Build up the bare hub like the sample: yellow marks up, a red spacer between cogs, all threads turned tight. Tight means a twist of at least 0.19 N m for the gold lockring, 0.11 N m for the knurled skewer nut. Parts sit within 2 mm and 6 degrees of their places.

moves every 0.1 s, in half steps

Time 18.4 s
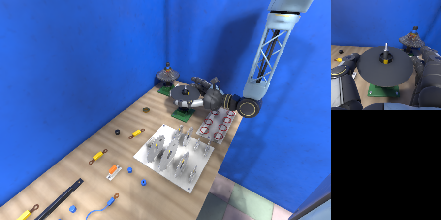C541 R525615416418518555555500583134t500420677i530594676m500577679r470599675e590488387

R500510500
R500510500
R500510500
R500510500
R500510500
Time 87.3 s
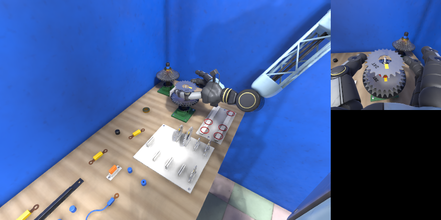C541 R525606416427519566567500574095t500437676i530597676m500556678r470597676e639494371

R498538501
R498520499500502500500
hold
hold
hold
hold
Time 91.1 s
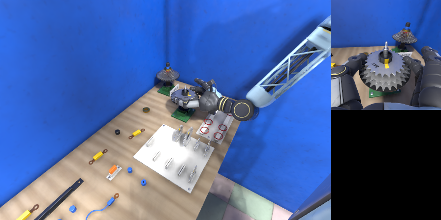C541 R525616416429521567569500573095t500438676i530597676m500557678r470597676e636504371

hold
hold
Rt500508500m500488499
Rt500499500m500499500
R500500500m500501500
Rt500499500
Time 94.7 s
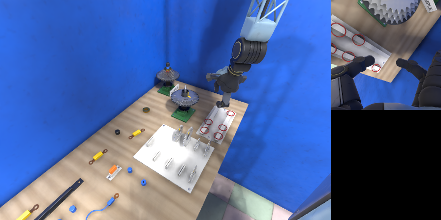C541 R563618413491594533498467594051t500461664i530623659m500535661r470623659e579439381

R548526501471468464500t500501496i500502498m500501500r500502498
R556532502467462476500i500503497m500502501r500504496
R556532502471462492500m500503501r500503497
R556532502474466503500r500504497
R554538499478472504500i500505496
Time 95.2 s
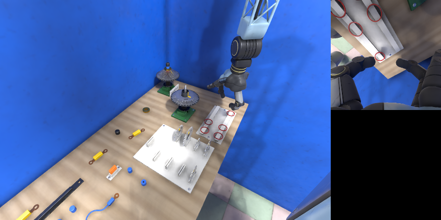C541 R576626413500600508465492593049t500462659i530622660m500535661r470622659e577444383

R550544500484480499500r500503497e549550512
R534546498490488497500i500503497r500501499
R517536499
R506522500
hold
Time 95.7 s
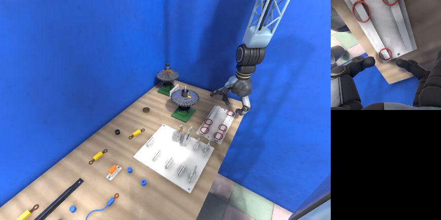C541 R583635412500600500455500589050t500462660i530625656m500535661r470625657e584454385

Ri500499501
hold
R500500500
R500508500
R499520502
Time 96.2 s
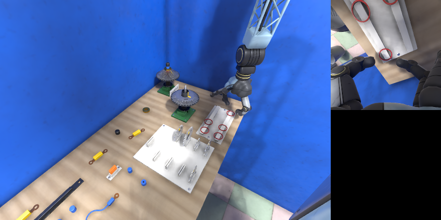C541 R583636413500600500456500590050t500462660i530624657m500535661r470625657e584455385

R499530502
R499536502
R498532499
R500522500
R501512498
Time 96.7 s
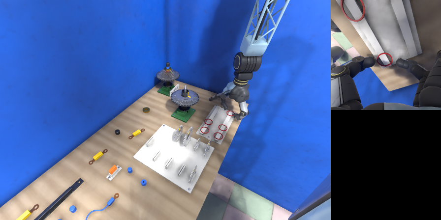C541 R583644413500600500456500590050t500462660i530624657m500535661r470625657e583462387

R500506500
hold
hold
R500498500t500501499m500500499
Rt500505498m500496499
Rm500495499
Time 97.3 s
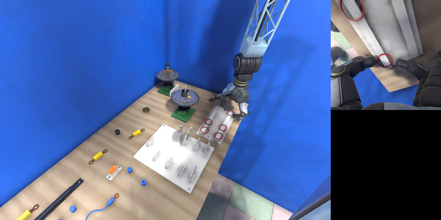C541 R583644413500600500456500590046t500464659i530624657m500533661r470625657e583463387

hold
Rm500495500
Rt500502500m500495500
Rt500505500m500495500
Rt500506500m500495499
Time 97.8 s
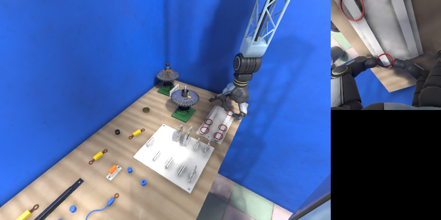C541 R583644413500600500456500590034t500469658i530624657m500527660r470625657e584463387

Rm500495500
Rt500500499m500497499r500499501
Rt500501499i500494505m500494498r500493506
Ri500493506
Rt500503499i500493506m500494498r500493506
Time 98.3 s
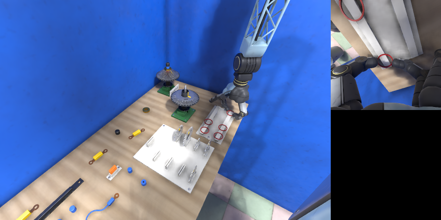C541 R583644413500600500456500590032t500469658i530619662m500525660r470619661e584462387

Ri500492506r500492506
Ri500492506r500492506
Ri500492506r500492506
Ri500492505r500492505
hold
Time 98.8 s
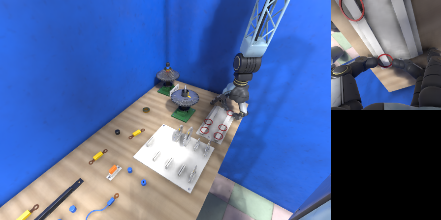C541 R583644413500600500456500590032t500469658i530608670m500525660r470608670e584462387

hold
R500480500i500496502r500496502
R500456500i500496502r500495502
R502424501
R501404498500496500500i500497502r500497502
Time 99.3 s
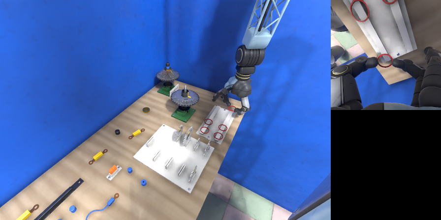C541 R583633413500600501455499589032t500469658i530602673m500525660r470601673e584455385

R500384500498490499500
R500376500498484499500
R500372500498478499500
R500372500498472499500
R502372501498468499500
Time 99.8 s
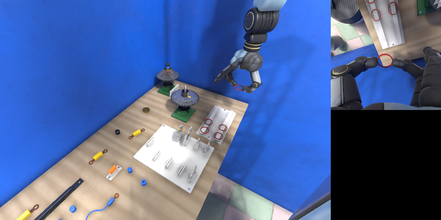C541 R583601413500600501439500579032t500469658i530601674m500525660r470600674e585426376

R500372500498468499500
R498374499498468501500
R489376501498466501500
R459394505498466499500
R423416507498468499500
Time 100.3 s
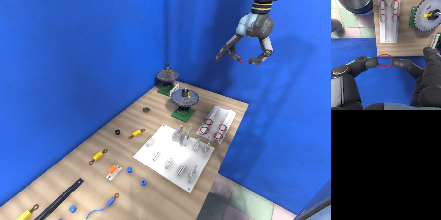C541 R578571413500600501419500558032t500469658i530600674m500525660r470600674e588401360

R390452507498468499500
R376480510498468499500
R374498509500468500500
R372502508500468500500
R372502508499468502500
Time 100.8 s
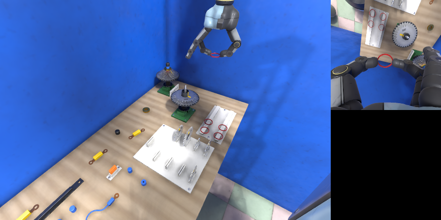C541 R546567415500600500405500532032t500469658i530600674m500525660r470600674e573399359

R372508508499466502500
R385532508500468500500
R402560507500468500500
R437594502500470500500
R472614502501476502500
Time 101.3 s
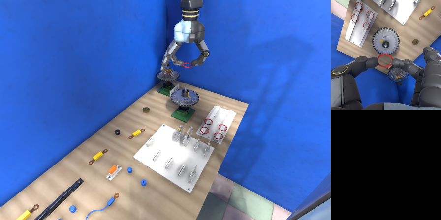C541 R522581417501600499400501505032t500469658i530601674m500525660r470600674e558412366

R496620501501484502500
R502612501501490502500
R502596499502494501500
R502578499
R502556499
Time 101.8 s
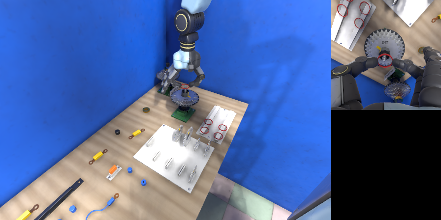C541 R522607417500600499400500498032t500469658i530601674m500525660r470600674e553432376

R502538501
R502520499
R501506498
hold
R500498500
hold
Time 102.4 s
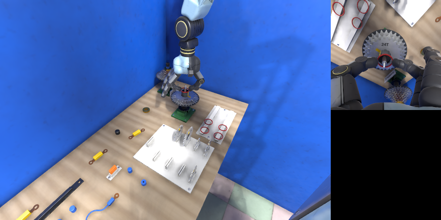C541 R522610417500600500400500498032t500469658i530601674m500525660r470600674e551436378

R501500498
R504502495
R504504495
hold
R498502499
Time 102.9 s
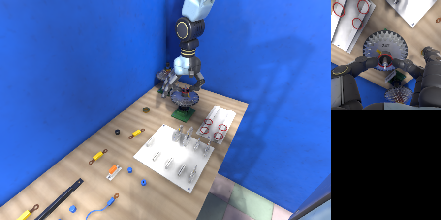C541 R523611416500600500400500498032t500469658i530601674m500525660r470600674e551436378

hold
R500502500
hold
hold
hold
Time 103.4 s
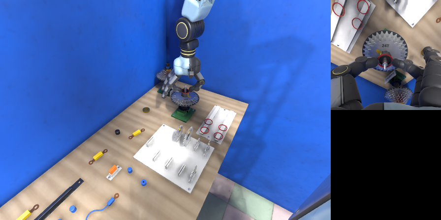C541 R522611416500600500400500498032t500469658i530601674m500525660r470600674e551437378

R501502498
hold
R500506500
R500510500
R500512500
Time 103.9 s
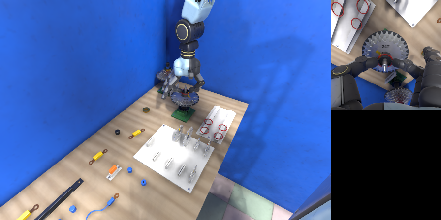C541 R523613416500600500400500498032t500469658i530601674m500525660r470600674e551438378

R500512500t500504498m500496499
R500512500
R500512500
R499512502
R498510501
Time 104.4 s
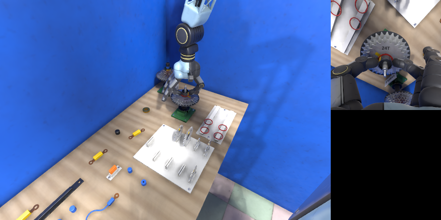C541 R523616416500600500400500498032t500470657i530601674m500525661r470600674e550441379

R498506499
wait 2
Rt500502499m500498499
Rt500501500m500499500
Rt500499500m500501500
hold
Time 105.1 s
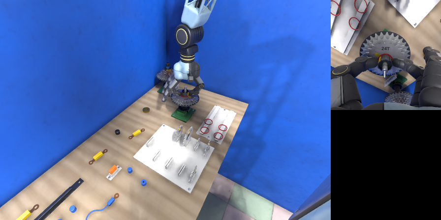C541 R522616416500600500400500498033t500469657i530601674m500525661r470600674e550441379

Rt500498500m500502500
Rt500498500m500502500
Rt500496500m500504500
Rt500496500
Rt500497500i500502499r500502499
